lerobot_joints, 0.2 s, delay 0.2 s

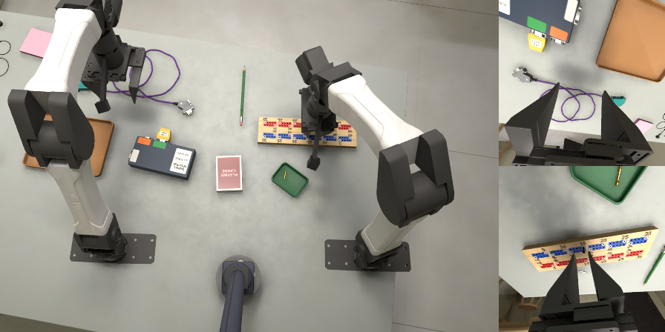R joints 24 11 108 53 94 22, 340 -170 50, 16 0 -99, -2 100 0, 22. L joints 2 29 72 83 93 -1, 400 298 107, -7 5 -100, 6 100 5, 75. Camera -12 -29 948, 29 1 -96, 3 -100 0
{"right_j1.pos": 23.7, "right_j2.pos": 11.0, "right_j3.pos": 107.8, "right_j4.pos": 52.9, "right_j5.pos": 93.6, "right_j6.pos": 22.5, "right_grip.pos": 30, "left_j1.pos": 1.9, "left_j2.pos": 29.0, "left_j3.pos": 72.1, "left_j4.pos": 82.7, "left_j5.pos": 92.9, "left_j6.pos": -1.4, "left_grip.pos": 100}

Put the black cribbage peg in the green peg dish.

{"right_j1.pos": 23.7, "right_j2.pos": 12.8, "right_j3.pos": 108.1, "right_j4.pos": 51.6, "right_j5.pos": 93.1, "right_j6.pos": 22.5, "right_grip.pos": 30, "left_j1.pos": 1.9, "left_j2.pos": 29.0, "left_j3.pos": 72.1, "left_j4.pos": 82.7, "left_j5.pos": 92.9, "left_j6.pos": -1.4, "left_grip.pos": 100}
